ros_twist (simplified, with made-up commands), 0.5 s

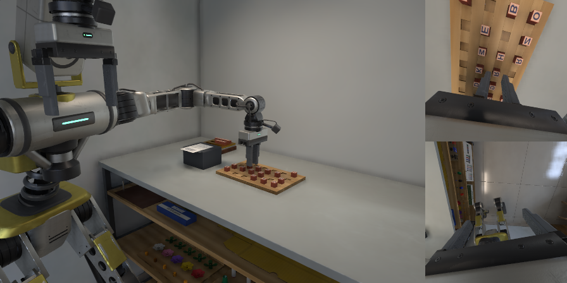R 313 -135 336, 0 0 -100, 0 -100 0, 110. L 403 490 58, 0 0 -100, -31 -95 0, 25. Base. Camera 724 -477 396, -43 87 -25, 89 45 0

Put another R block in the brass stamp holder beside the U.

right_twist: {linear: {x: 0.000, y: 0.000, z: 0.000}, angular: {x: 0.00, y: 0.00, z: 0.00}}
right_gripper: {position: 0.110}
left_twist: {linear: {x: 0.004, y: -0.002, z: -0.009}, angular: {x: 0.00, y: 0.00, z: 0.00}}
left_gripper: {position: 0.025}
cmd_vel: {linear: {x: 0.000, y: 0.000}, angular: {z: 0.000}}
